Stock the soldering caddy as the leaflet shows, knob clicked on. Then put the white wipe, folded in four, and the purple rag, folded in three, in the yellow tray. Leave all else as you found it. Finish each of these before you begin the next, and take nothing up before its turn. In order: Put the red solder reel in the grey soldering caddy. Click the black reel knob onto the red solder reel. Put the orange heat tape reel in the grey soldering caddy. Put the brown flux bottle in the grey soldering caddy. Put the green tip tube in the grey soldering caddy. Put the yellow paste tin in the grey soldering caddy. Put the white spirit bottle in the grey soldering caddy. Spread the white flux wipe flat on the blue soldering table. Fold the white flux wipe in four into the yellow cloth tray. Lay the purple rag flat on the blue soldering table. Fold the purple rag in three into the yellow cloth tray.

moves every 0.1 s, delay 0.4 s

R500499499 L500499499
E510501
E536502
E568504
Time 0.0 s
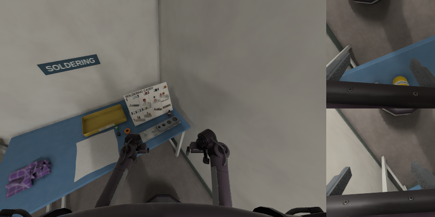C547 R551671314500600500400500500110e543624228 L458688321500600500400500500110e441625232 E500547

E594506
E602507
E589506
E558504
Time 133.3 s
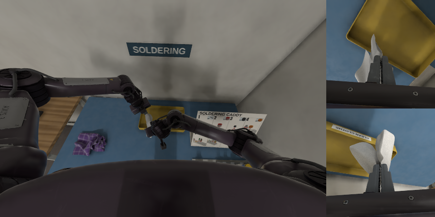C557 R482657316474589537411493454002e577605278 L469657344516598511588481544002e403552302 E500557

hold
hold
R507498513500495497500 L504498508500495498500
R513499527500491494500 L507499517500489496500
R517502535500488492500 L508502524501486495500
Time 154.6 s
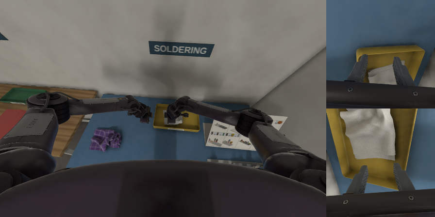C557 R510678345493595532500532405046e581590291 L472679347513594530510468594046e405572298 E500557

B492560514
B493557514
B493554513
B494550512
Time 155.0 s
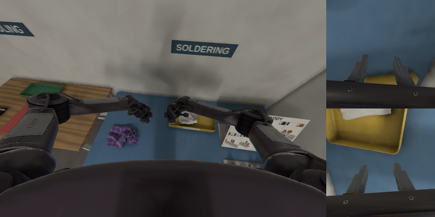C557 R510678345493595532500532405046e581590291 L473679347513594530510468594046e406572298 E500557

B495546510
B495540509
B496533508
L502499499 B497526506
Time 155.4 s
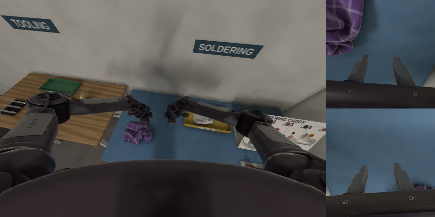C557 R510678346494595532500532405046e582590291 L473679347514594530510468594046e407572298 E500557

B498519504
B499511502
hold
hold
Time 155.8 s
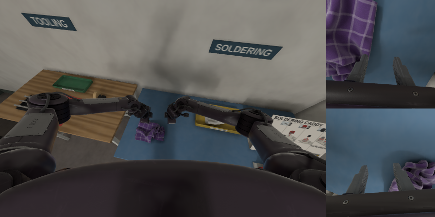C557 R511678346494595532500532405046e583590291 L474679347514594530510468594046e407572298 E500557

hold
hold
hold
R499491495499496500500 L497498495499505500500
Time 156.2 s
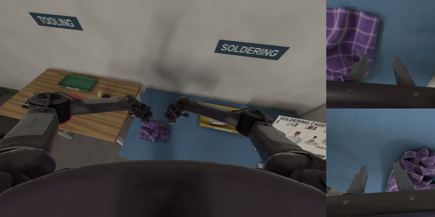C557 R511678346494595532500532405046e583590291 L474679348514594530510468594046e407572298 E500557

R499486490498492499500 L496499491498511501500
R499490486498489499500 L495500487498515502500
R498498482497486499500 L495500484497518502500
R498500481496484499500 L493500484497519502500
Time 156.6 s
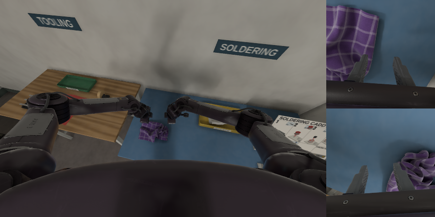C557 R510678346493595532500532405046e581590291 L473679347513594530510468594046e406572298 E500557

R496500481496484498500 L493499484497518502500
R496500481497484498500 L492500483497518503500
R496500480497484498500 L492500484497518503500
R497499481497484498500 L492500484498518503500e501491504
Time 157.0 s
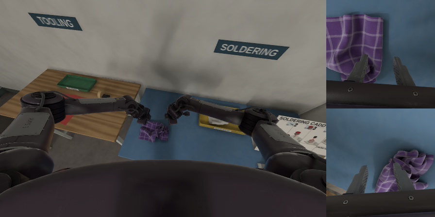C557 R509674340490596527516528405046e584588291 L471679343517596523531472591046e403570297 E500557

R497499481497484498500 L493499484498518503500
R498500480497484497500 L493499484498519504500
R498500481497484497500 L492500484498519504500
R498500481498484497500 L492500484498518504500
